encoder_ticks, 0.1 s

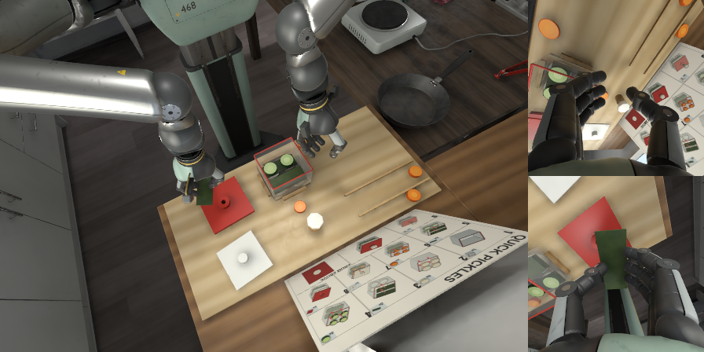R joints 110 36 -121 122 -74 6 -75, 425 -213 147, -6 -13 -99, -40 -91 14, 23, tips 0 -22 145, 23 19 146, 0 19 146, -23 19 146. L joints 113 18 -119 115 -70 -4 31, 502 102 172, 25 12 -96, 86 43 28, 30, tips 0 24 145, 23 -23 146, 0 -23 147, -23 -23 146. Torso joints 806. Base. Camera 777 -138 761, -43 11 -90, 44 89 -10
3302,2462,674,3433,1210,2120,1192,23,0,-22,145,23,19,146,0,19,146,-23,19,146,3330,2249,697,3361,1251,2007,2399,30,0,24,145,23,-23,146,0,-23,147,-23,-23,146,806,0,0,2048

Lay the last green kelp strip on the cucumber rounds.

3312,2319,665,3350,1228,2235,1420,8,0,-18,144,23,18,146,0,17,146,-23,18,146,3330,2316,676,3297,1248,2076,2430,30,0,25,145,23,-22,146,0,-23,147,-23,-23,146,806,0,0,2048
